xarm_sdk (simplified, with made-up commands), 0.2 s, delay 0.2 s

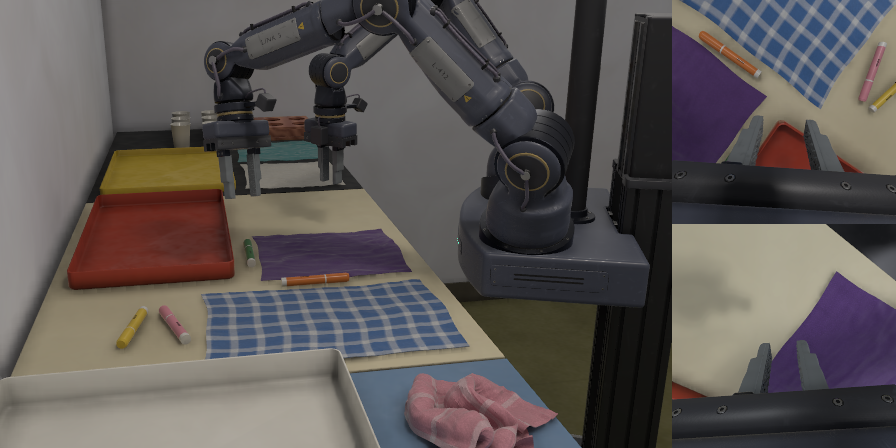R 458 -107 121, -1 -1 -100, -86 52 0, 26. L 553 206 171, -14 23 -96, 62 78 9, 42. Base. Camera 152 1430 528, 18 -93 -31, -98 -19 0
right.set_servo_cartesian([457.7, -107.2, 120.7, 179.8, -0.5, -121.1])
right.set_gripper_position(201)
left.set_servo_cartesian([553.4, 206.1, 170.6, 174.4, -14.3, 142.8])
left.set_gripper_position(328)
base.move(0.0, 0.0, 0.0)

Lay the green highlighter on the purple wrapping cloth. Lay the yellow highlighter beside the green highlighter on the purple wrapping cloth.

right.set_servo_cartesian([522.0, -14.3, 96.7, 180.1, 0.2, -95.7])
left.set_servo_cartesian([600.6, 298.3, 126.9, 174.8, -20.9, 125.9])
base.move(-0.1, 0.0, 0.0)
